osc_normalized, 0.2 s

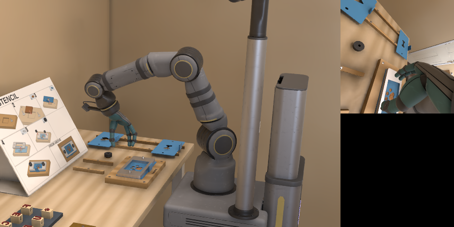R 379 -8 943, -15 29 -95, -53 -83 -17, 61, tips 13 5 104, 20 77 106, 5 79 105. Base. Camera -216 1600 1549, 25 -93 -28, -96 -27 4

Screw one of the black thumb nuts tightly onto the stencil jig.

[0.244, -0.187, 0.000, 0.004, -0.157, 0.483, -0.16, 0.000, 0.000, 0.000, -0.001, -0.049, 0.000, 0.000, -0.048, 0.000, 0.000, 0.000, 0.000]
